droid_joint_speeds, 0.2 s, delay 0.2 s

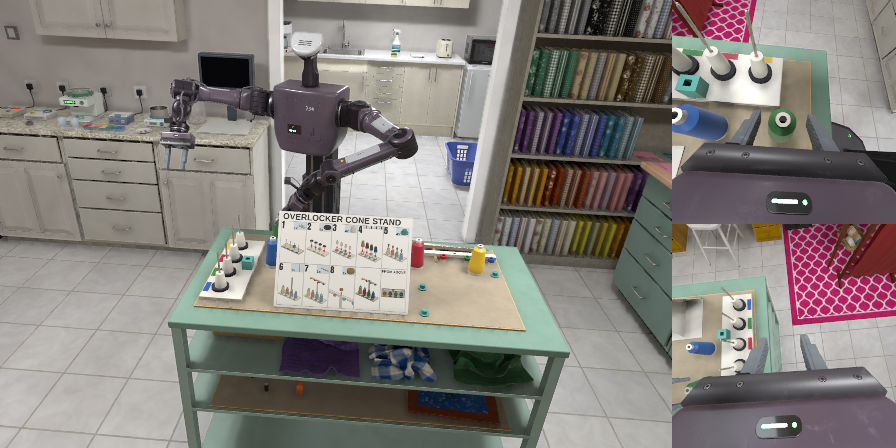R joints 109 64 -92 100 -70 -2 -68, 605 -292 1159, 55 15 -82, 26 -97 0, 46. L joints 85 52 -115 120 -25 -6 -108, 411 23 929, 17 -65 -74, -97 -26 0, 65. Torso joints 779. Base. Camera 1969 773 1808, -84 -28 -46, -33 94 4

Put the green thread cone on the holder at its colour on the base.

[0.01, 0.00, 0.00, 0.00, -0.01, 0.00, 0.00, 0.58, -0.09, -0.04, -0.03, -0.09, 0.08, 0.00, -0.08, 0.41, -0.002, 0.000, 0.000, 0.00]
